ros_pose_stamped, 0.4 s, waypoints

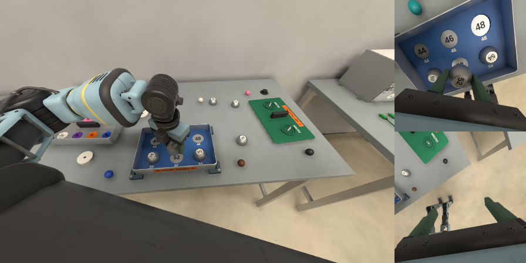R 409 -402 1151, 0 0 -100, 0 -100 0, 110. L 412 157 902, 0 0 -100, -27 -96 0, 51. Base. Camera 194 19 1287, 61 15 -78, 25 -97 0
right_pose: {position: {x: 0.4094, y: -0.4020, z: 1.1506}, orientation: {x: 1.000, y: 0.000, z: 0.000, w: 0.000}}
right_gripper: {position: 0.1100}
left_pose: {position: {x: 0.4125, y: 0.1566, z: 0.9020}, orientation: {x: 0.990, y: -0.139, z: 0.000, w: 0.001}}
left_gripper: {position: 0.0507}
base: {forward: 0.0000, left: 0.0000, turn_left: 0.000}

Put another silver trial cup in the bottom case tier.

right_pose: {position: {x: 0.4095, y: -0.4023, z: 1.1503}, orientation: {x: 1.000, y: 0.000, z: 0.000, w: 0.000}}
left_pose: {position: {x: 0.4125, y: 0.1564, z: 0.8896}, orientation: {x: 0.990, y: -0.139, z: 0.000, w: 0.001}}
left_gripper: {position: 0.0407}
base: {forward: 0.0000, left: -0.0001, turn_left: 0.000}
